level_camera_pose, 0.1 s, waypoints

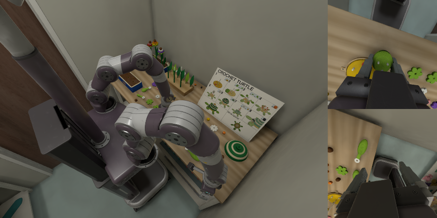R 158 756 132, 1 100 -1, -38 0 -93, 94. L -28 834 554, -10 99 -8, -72 -2 69, 51. Base. Camera 876, -4 79 61, 100 4 0
R539689283501600499462500407094 L493708389490599492428498569051 B500500500

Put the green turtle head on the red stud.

R539689283501600500463500407094 L494709384490599491434500575041
